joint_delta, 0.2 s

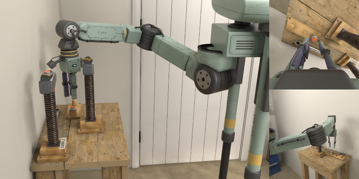R joints 58 104 -81 91 -76 99 1, 750 -103 103, 0 -1 -100, -55 83 0, 31. Torso joints 601. Base. Camera 538 1085 536, -3 -94 -33, -100 3 0

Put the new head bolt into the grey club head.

R505489494511493489501500 B500500500
